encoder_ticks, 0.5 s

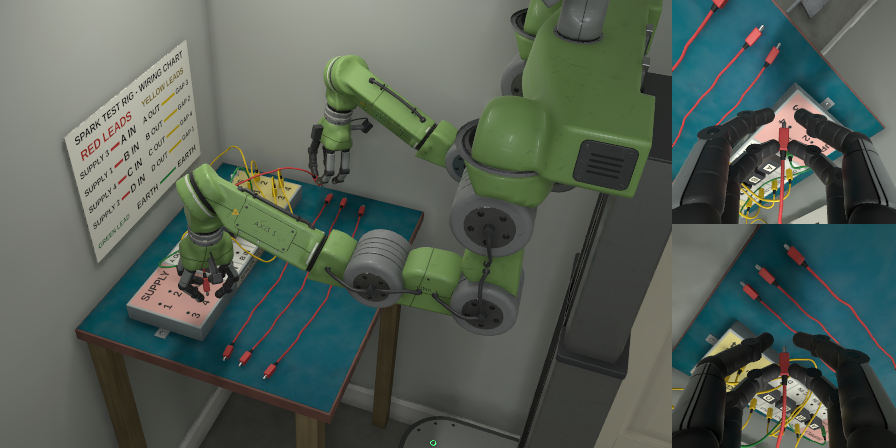R joints 7 -26 87 55 59 -138 -89, 499 -220 132, 15 9 -99, -73 68 -5, 19, tips 18 -18 147, 18 17 147, -18 11 145, -18 -11 145. L joints 3 -5 81 35 52 -129 -95, 572 193 132, 14 -10 -99, 76 64 4, 19, tips 18 18 147, 18 -17 146, -18 -11 144, -18 11 144. Torso joints 743. Base. Camera 20 1010 1092, 26 -72 -64, -93 -36 2
2123,1758,3034,2674,2719,474,1035,19,18,-18,147,18,17,147,-18,11,145,-18,-11,145,2077,1994,2969,2441,2645,579,973,19,18,18,147,18,-17,146,-18,-11,144,-18,11,144,743,0,0,2048

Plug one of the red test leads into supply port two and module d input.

2015,1845,2901,2683,2560,767,1183,19,18,-18,147,18,17,147,-18,-3,138,-18,3,138,2095,2098,2806,2448,2612,831,937,19,18,17,147,18,-18,147,-18,3,138,-18,-3,138,743,0,0,2048
